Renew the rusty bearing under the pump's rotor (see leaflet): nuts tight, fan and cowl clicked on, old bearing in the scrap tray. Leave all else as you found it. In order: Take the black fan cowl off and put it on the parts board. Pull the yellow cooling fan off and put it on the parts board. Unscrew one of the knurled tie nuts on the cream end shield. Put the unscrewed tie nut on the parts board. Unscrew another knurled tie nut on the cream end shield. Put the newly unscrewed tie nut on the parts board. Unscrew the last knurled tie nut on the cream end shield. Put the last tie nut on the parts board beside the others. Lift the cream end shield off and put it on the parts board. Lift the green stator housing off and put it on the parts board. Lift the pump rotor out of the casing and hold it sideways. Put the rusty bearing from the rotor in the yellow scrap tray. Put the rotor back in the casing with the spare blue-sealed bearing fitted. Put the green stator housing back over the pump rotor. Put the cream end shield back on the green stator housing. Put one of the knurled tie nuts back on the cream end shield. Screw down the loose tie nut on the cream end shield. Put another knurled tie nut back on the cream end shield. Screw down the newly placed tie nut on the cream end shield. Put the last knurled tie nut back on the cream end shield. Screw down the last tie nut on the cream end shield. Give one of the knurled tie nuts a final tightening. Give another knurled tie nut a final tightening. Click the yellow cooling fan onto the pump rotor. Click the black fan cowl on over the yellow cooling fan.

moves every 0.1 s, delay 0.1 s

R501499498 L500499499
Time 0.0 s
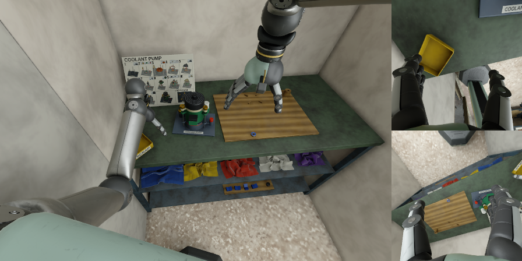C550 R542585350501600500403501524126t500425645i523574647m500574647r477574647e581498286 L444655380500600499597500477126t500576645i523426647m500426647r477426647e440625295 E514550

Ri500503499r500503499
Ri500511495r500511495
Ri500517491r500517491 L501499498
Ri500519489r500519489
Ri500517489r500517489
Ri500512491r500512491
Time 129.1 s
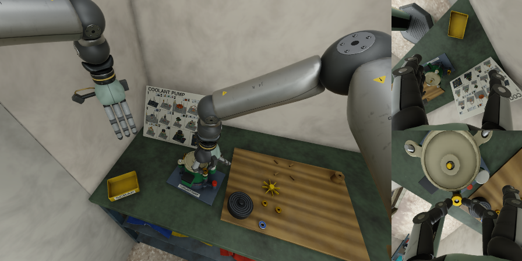C545 R509647345500600500583500555016t500483645i523589639m500517646r477596635e565530320 L435597362500600500448500585126t500576645i523426647m500426647r477426647e400511298 E499545

R500499497500456500500
R500493498500476500500
R500491498
Rt500503499m500492498
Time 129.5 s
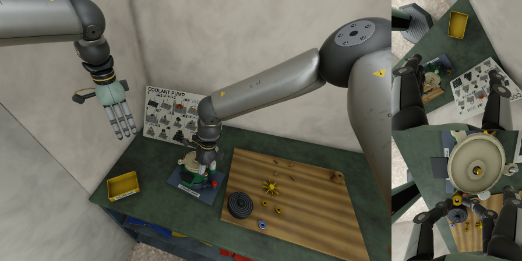C545 R509646345500600500538500593013t500484644i523589639m500515646r477596635e562526318 L435597362500600500448500585126t500576645i523426647m500426647r477426647e400511298 E499545

Rt500497501i500513490m500504502r500507494
R501499499
Rm500506502r500504496
Rr500503497
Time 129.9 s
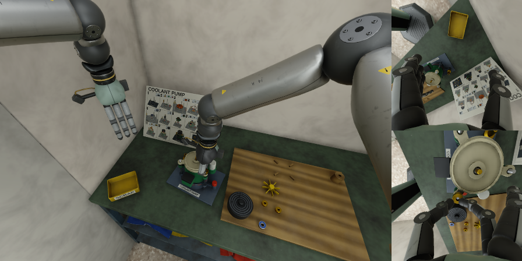C545 R509644345500600500537500593011t500485644i523598633m500513646r477600632e562525318 L435597362500600500448500585126t500576645i523426647m500426647r477426647e400511298 E499545

hold
R501500499500514500500
R502500499500537500500
R502500499499551500500
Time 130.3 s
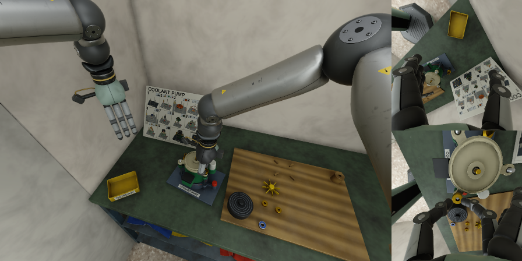C545 R509644345500600500544500590015t500483645i523602629m500516647r477599632e563525318 L435597362500600500448500585126t500576645i523426647m500426647r477426647e400511298 E499545

R502500500499555500500
R502500499500555500500r500504496
R502499499500555500500
R501499498499555500500
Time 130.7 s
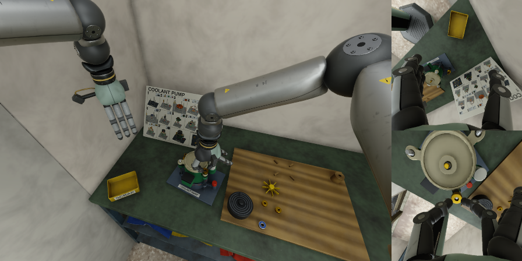C545 R509645345499600500595500531015t500483645i523602629m500516647r477599632e568532320 L435597362500600500448500585126t500576645i523426647m500426647r477426647e400511297 E499545

R501499498499555499500e504513502
R501500498499555499500
R500500499500555500500
R501499499500555500500
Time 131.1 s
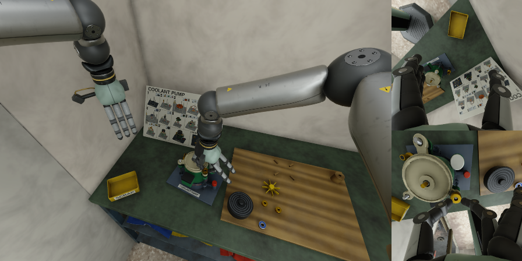C545 R509644344500600500587500450015t500483645i523602629m500516647r477599632e571538321 L435597362500600500448500585126t500576645i523426647m500426647r477426647e400511298 E499545

R501499499499556500500
R501499499499555500500e501512501
R500500499500555500500e498503501
R500500498500555500500e497500500
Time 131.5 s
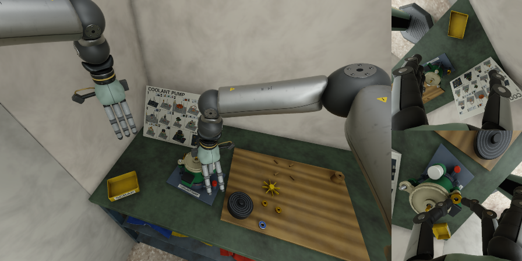C545 R509644344500600500522500402015t500483645i523602629m500516647r477599632e573544321 L435597362500600500448500585126t500576645i523426647m500426647r477426647e400511297 E499545

R500500498499555500500e498500500
R500499498499555500500e498502501
R500497500499556500500e497500501
R501500499499555500500e498500500
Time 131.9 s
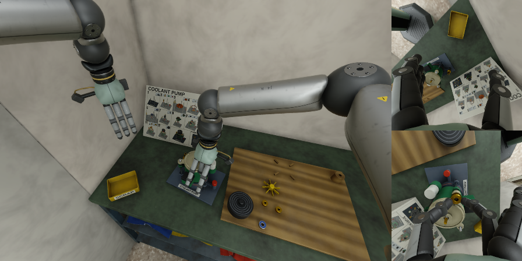C545 R509645344500600500443500418015t500483645i523602629m500516647r477599632e573545321 L435597362500600500448500585126t500576645i523426647m500426647r477426647e400511297 E499545

R501500499500555500500
R500498499500555500500e499500500
R501499499499555500500e497499501
R500499499499555500500e497499501
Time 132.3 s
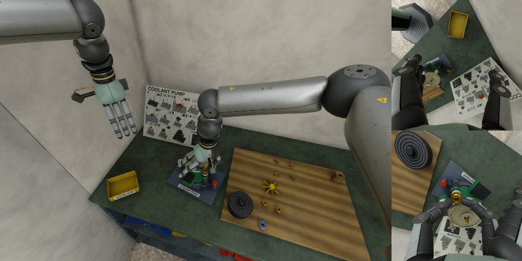C545 R509644344500600500401500488015t500483645i523602629m500516647r477599632e573544321 L435597362500600500448500585126t500576645i523426647m500426647r477426647e400510297 E499545

R500500499499556500500e500502500
R501500499500555500500e498501500
R502499499500555500500e501501500
R501499499500555500500
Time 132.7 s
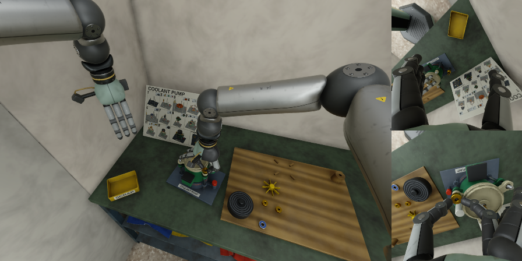C545 R509644345500600500424500565015t500483645i523602629m500516647r477599632e573544321 L435597362500600500448500585126t500576645i523426647m500426647r477426647e400511297 E499545

R502500498499555500500
R502502499499541500500
R501507499500519500500e499507501
R500507499501490500500e496498501
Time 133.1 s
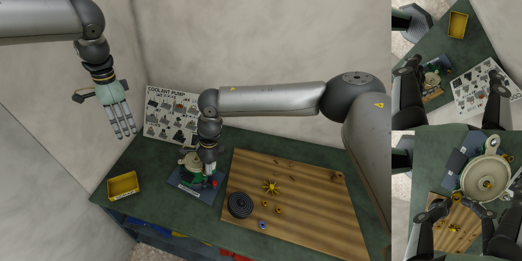C545 R509645345500600500489500599015t500483645i523602629m500516647r477599632e574549321 L435597362500600500448500585126t500576645i523426647m500426647r477426647e400511297 E499545

R500503499501463500500
R500502498500448500500
R500501498500444500500
R501501499501444500500e492488500
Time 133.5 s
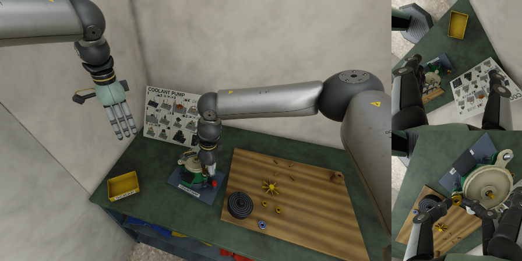C545 R509647345500600500450500586017t500482645i523602629m500517647r477599632e573547322 L435598362500600500448500585126t500576645i523426647m500426647r477426647e400511298 E499545

R501501499501444500500
R501501498501443501500
R500501498500443501500m500498499
R500501499500443500500m500497499
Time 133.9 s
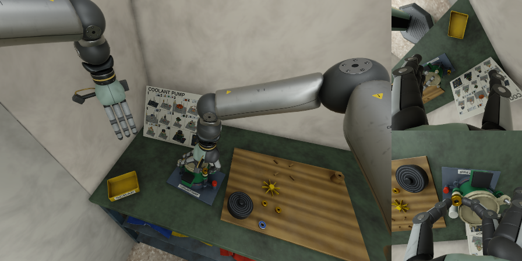C545 R509647345500600500402500522018t500482645i523602629m500517647r477599632e571541321 L435597362500600500448500585126t500576645i523426647m500426647r477426647e400511298 E499545

R500501499501443500500
R500501498501444501500e490487499
R500501498501443501500
R500501498501443500500m500496499
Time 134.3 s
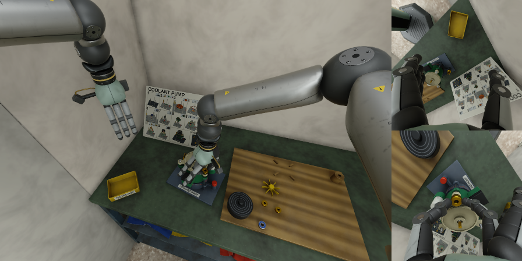C545 R509647345500600500418500442018t500481645i523602629m500517647r477599632e568536321 L435598362500600500448500585126t500576645i523426647m500426647r477426647e400511298 E499545

R499501498500443500500t500502500
R499501498500443500500e493495499
R500501498500444501500e498500500
R500501498500443501500t500503500e499501500
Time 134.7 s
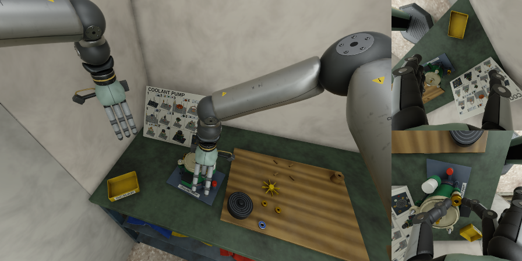C545 R509647345500600500488500401018t500481645i523602629m500517647r477599632e565531320 L435598362500600500448500585126t500576645i523426647m500426647r477426647e400511298 E499545

R500501498501443501500e500504501
R500501498501444500500e499503501
R500501498500443500500t500503500m500496499e498503501
R500501497500443500500e498503501
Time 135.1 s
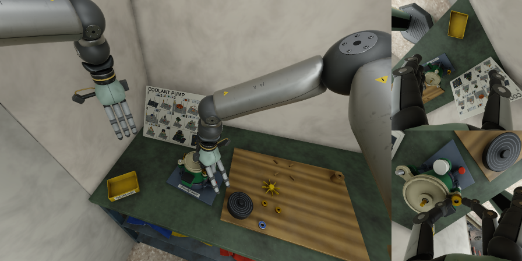C545 R509647345500600501565501424018t500482645i523602629m500517647r477599632e565531320 L435597362500600500448500585126t500576645i523426647m500426647r477426647e400511298 E499545

R500501497500443500500m500495499e498503501
R500501497501444500500
R501501498501444500500e499503501
R501501498500443500500m500494499e500504501
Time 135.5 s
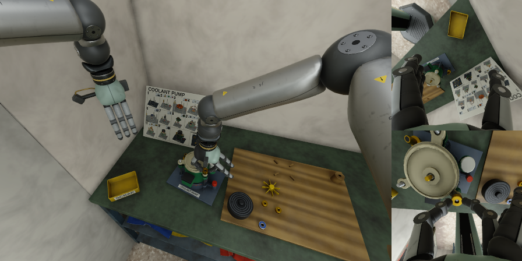C545 R509646345500600501600500497017t500483645i523602629m500518647r477599632e565530319 L435597362500600500448500585126t500576645i523426647m500426647r477426647e400511297 E499545

R501502498500443500500e499504501
R501501498500444500500m500493498
R501501498500443500500t500502499
R501499498501458500500m500493498
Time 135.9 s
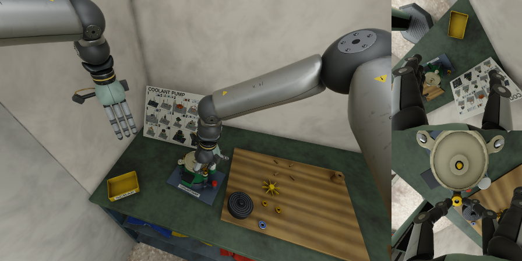C545 R509646345500600500569500572017t500482645i523602629m500517647r477599632e564529320 L435597362500600500448500585126t500576645i523426647m500426647r477426647e400511298 E499545

R501494498501481500500m500493498
R501493498500494500500
Rt500501500m500494498
Rt500499500m500499499
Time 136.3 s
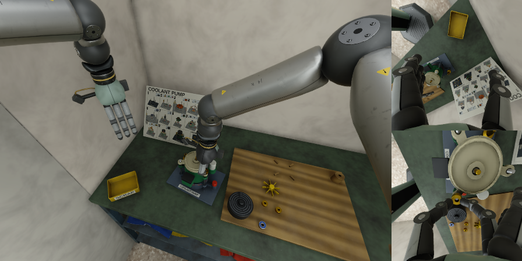C545 R509644345500600500537500593011t500484645i523602629m500513646r477599632e563525318 L435597362500600500448500585126t500576645i523426647m500426647r477426647e400511297 E499545

Rm500504501
Rm500505501
R501499499500515500500t500499500
R501499499500537500500
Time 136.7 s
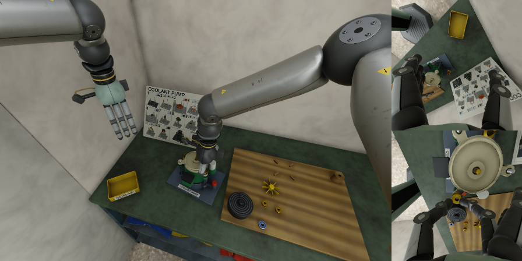C545 R509644345500600500537500593013t500483645i523602629m500513646r477599632e562525318 L435597362500600500448500585126t500576645i523426647m500426647r477426647e400511298 E499545

R502499499499551500500
R502499499499554500500
R502499499500555500500
R501500499500555500500
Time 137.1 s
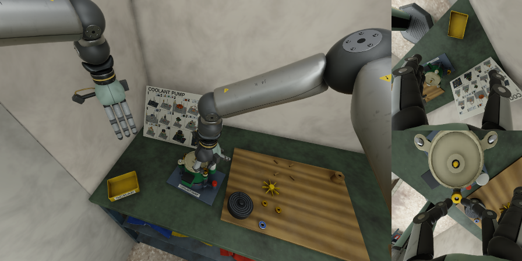C545 R509644345500600500587500550015t500483645i523602629m500515646r477599632e567531320 L435597362500600500448500585126t500576645i523426647m500426647r477426647e400511298 E499545

R501500498499556500500
R501499498499555500500
R501499499500555500500e503514502
R500499499500555500500
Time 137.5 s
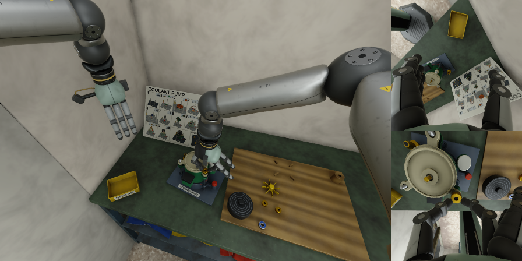C545 R509644345499600500595500469015t500483645i523602629m500515646r477599632e571538321 L435597362500600500448500585126t500576645i523426647m500426647r477426647e400511298 E499545

R500499498499555500500
R501500498499556500500
R501500499499555499500e500510501
R501499499499555499500e497502501
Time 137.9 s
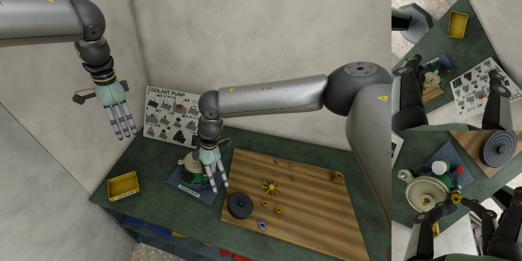C545 R509645344499600500541500409015t500483645i523602629m500515646r477599632e574544321 L435598362500600500448500585126t500576645i523426647m500426647r477426647e400511298 E499545

R500499499500555500500e498499500
R499499498500555500500e498497500
R500500498499555500500
R500498500499555500500e498501501
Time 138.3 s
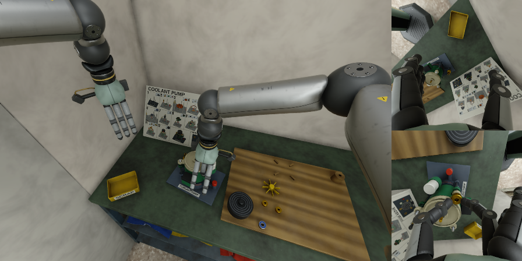C545 R509644344500600500460500408015t500483645i523602629m500515646r477599632e573543321 L435597362500600500448500585126t500576645i523426647m500426647r477426647e400511297 E499545

R501500499499555500500e498499500
R500499499500556500500e499498500
R501500498499555500500e499502500
R501498500499555500500e498501501
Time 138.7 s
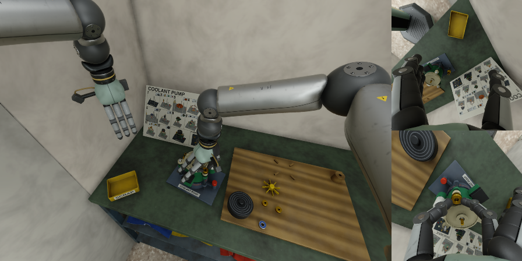C545 R509644344500600500405500468015t500483645i523602629m500515646r477599632e573543321 L435597362500600500448500585126t500576645i523426647m500426647r477426647e400511297 E499545

R501500499499555500500e498502501
R500499499500555500500e499502500
R501501499500555500500e497502500
R501498499500555500500
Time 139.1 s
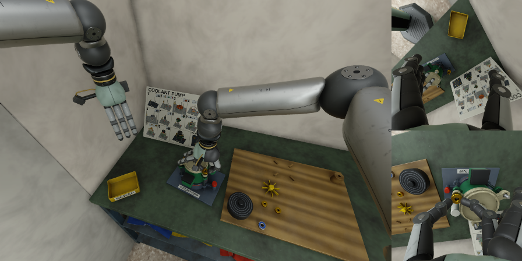C545 R509645345500600500412500548015t500483645i523602629m500515646r477599632e573545321 L435598362500600500448500585126t500576645i523426647m500426647r477426647e400511298 E499545

R501498499499555500500e503509501
R502501498499555500500
R502503499500541500500
R502507499500518500500
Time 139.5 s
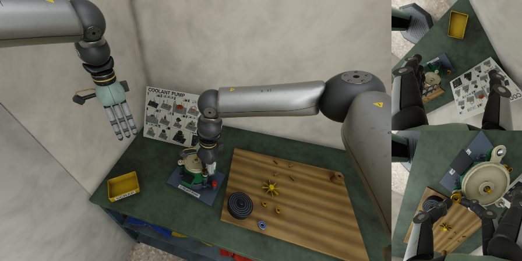C545 R509645345500600500477500597015t500483645i523602629m500515646r477599632e574549321 L435598362500600500448500585126t500576645i523426647m500426647r477426647e400511298 E499545

R500506499500490500500
R500503498500463500500m500501501e495491501
R500502498501448500500
R500501498501444500500
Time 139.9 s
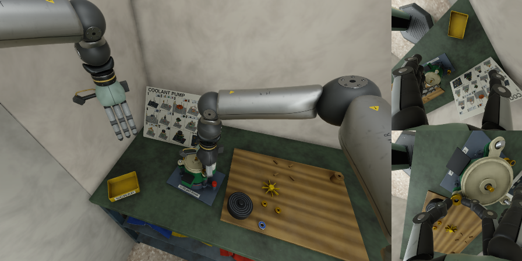C545 R509647345500600500469500595016t500482645i523602629m500516646r477599632e574549322 L435598362500600500448500585126t500576645i523426647m500426647r477426647e400511298 E499545

R500501499501443500500e493487500
R500501499501443500500
R501501499500443500500m500498500
R501501498500444500500
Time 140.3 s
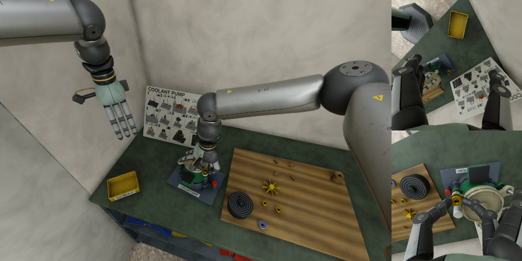C545 R509646345500600500409500541018t500482645i523602629m500518647r477599632e571542321 L435597362500600500448500585126t500576645i523426647m500426647r477426647e400511298 E499545

R500501498501443501500m500497499
R500501498501443501500
R500501498501444500500
R500501498500444500500t500502501m500497499e488487499
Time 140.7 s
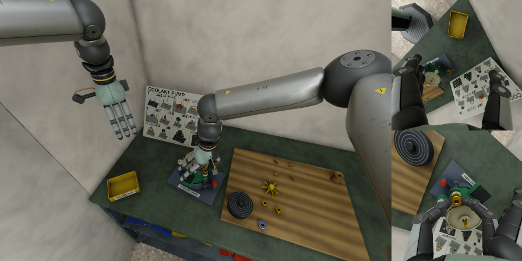C545 R509646345500600500408500460018t500481645i523602629m500517647r477599632e569538321 L435597362500600500448500585126t500576645i523426647m500426647r477426647e400511298 E499545

R500501498500443500500m500496499
R500501498501443501500
R500501498501443501500t500503500e494494499
R500501498500443500500e494498500
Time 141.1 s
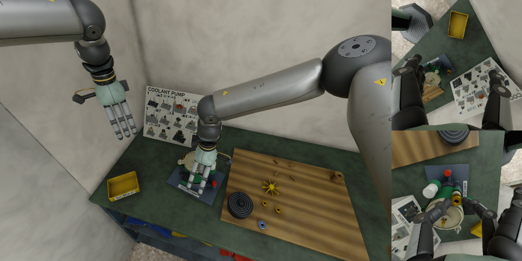C545 R509646345500600501468500405018t500481646i523602629m500517647r477599632e566532320 L435598362500600500448500585126t500576645i523426647m500426647r477426647e400511298 E499545

R500501498500443500500t500503499m500496498e497500500
R500501498500444500500t500503499m500495498e499503501
R500501498500443500500t500503499e499503501
R501501498500444500500e500503501
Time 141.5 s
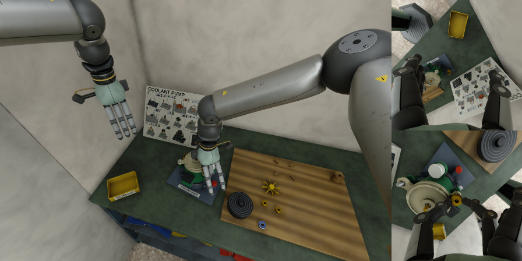C545 R509646345500600500548500412018t500482645i523602629m500517647r477599632e565530320 L435597362500600500448500585126t500576645i523426647m500426647r477426647e400511298 E499545

R501501497501444501500m500494498e499501500
R501501497501443501500t500503499e499501500
R501501498500442500500e497502501
R501501498500444500500e498503501
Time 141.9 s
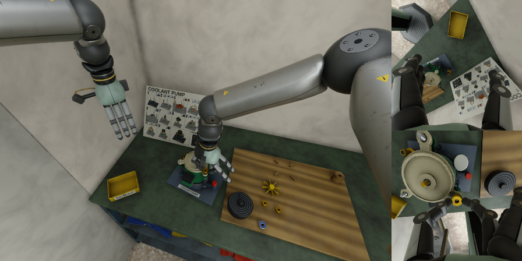C545 R509646345499600501597501477018t500482645i523602629m500517647r477599632e566530319 L435597362500600500448500585126t500576645i523426647m500426647r477426647e400511298 E499545

R501501498501444500500m500493498e497503501
R501501498501444500500e499504501
R501501498501444500500
R501501498501444500500m500492498
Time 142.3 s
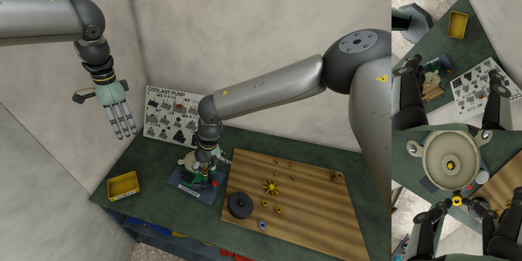C545 R509646345500600500582500557017t500482645i523602629m500518647r477599632e565530320 L435597362500600500448500585126t500576645i523426647m500426647r477426647e400511298 E499545

R501498499500457500500
R501493499500480500500
R501493499
R501496498500499500500t500501499m500494498
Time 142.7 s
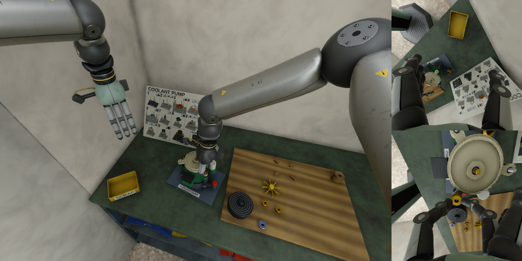C545 R509645345500600500538500592014t500483645i523602629m500514646r477599632e563526319 L435597362500600500448500585126t500576645i523426647m500426647r477426647e400511298 E499545

Rt500499500m500502500
Rt500498500m500505501
Rm500506502
R501499499500514500500
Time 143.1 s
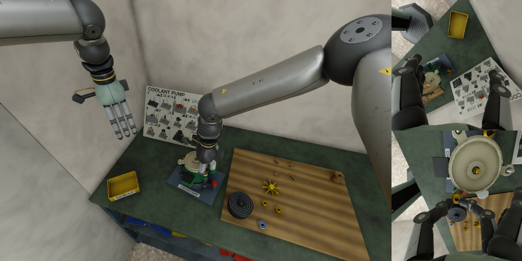C545 R509644345500600500537500593011t500484644i523602629m500512645r477599632e563525318 L435597362500600500448500585126t500576645i523426647m500426647r477426647e400511298 E499545

R501499499500536500500
R502499499500549500500
R502499499499553500500
R502499499499554500500
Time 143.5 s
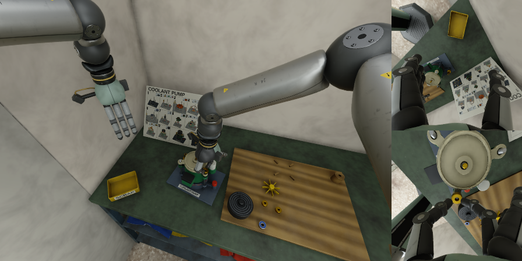C545 R509644345500600500574500568015t500483644i523602629m500516647r477599632e566529319 L435597362500600500448500585126t500576645i523426647m500426647r477426647e400511298 E499545

R501500498500553500500
R501499498500553499500
R501499498499554499500
R500499499499553500500
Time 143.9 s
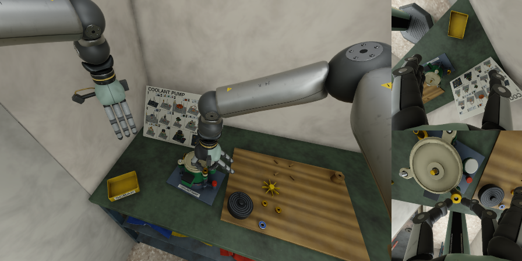C545 R509644345500600500600500493015t500483644i523602629m500516647r477599632e570535320 L435597362500600500448500585126t500576645i523426647m500426647r477426647e400511297 E499545

R500500499500553500500
R501500499500553500500e504511501
R501499499500554500500
R501499498499554500500
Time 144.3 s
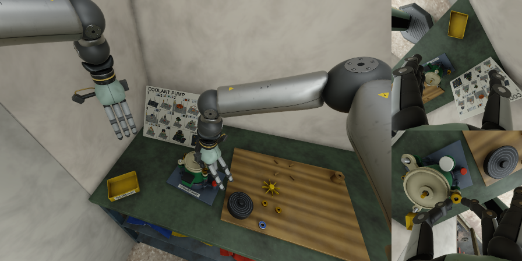C545 R509644344500600500564500423015t500483644i523602629m500516647r477599632e572541321 L435597362500600500448500585126t500576645i523426647m500426647r477426647e400511297 E499545

R500500498499554500500e498505501
R500499499500553500500
R499499499500554500500e497498500
R500500498499553500500
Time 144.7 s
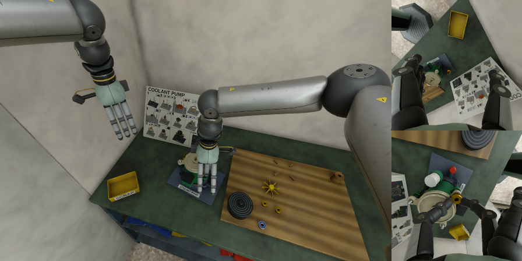C545 R509644344500600500489500401015t500483644i523602629m500516647r477599632e574545321 L435598362500600500448500585126t500576645i523426647m500426647r477426647e400511298 E499545

R500498499499553500500e497496500
R501499499499553500500
R500499499500554500500e496501501
R501500499500554500500e498499500
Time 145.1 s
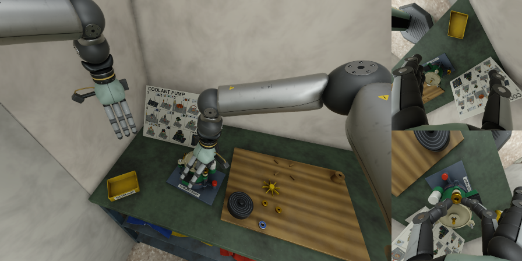C545 R509643344500600500421500439015t500483644i523602629m500516647r477599632e573543321 L435597362500600500448500585126t500576645i523426647m500426647r477426647e400511297 E499545

R501500499499553500500e499501500
R501500499499553500500e498501500
R501498500500553500500
R501499499500553500500e497502501
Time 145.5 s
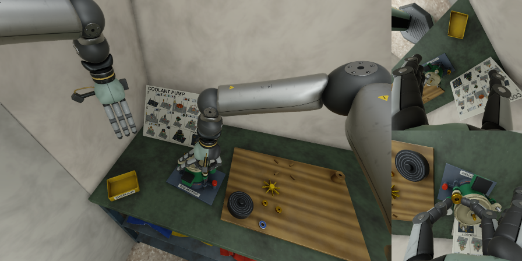C545 R509643345500600500401500516015t500483644i523602629m500516647r477599632e573543321 L435596362500600500448500585126t500576645i523426647m500426647r477426647e400510297 E499545

R501499499499553500500e498501501
R501500499499554500500
R501501498499554500500e501503500
R501502499500539500500
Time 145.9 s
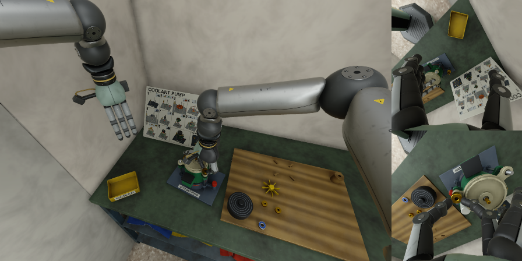C545 R509645345500600500443500582015t500483644i523602629m500516647r477599632e573546321 L435598362500600500448500585126t500576645i523426647m500426647r477426647e400511298 E499545

R500506499500517500500
R500506498500490500500e496499501
R501503498501464500500e495489500
R500502498501450500500t500500501
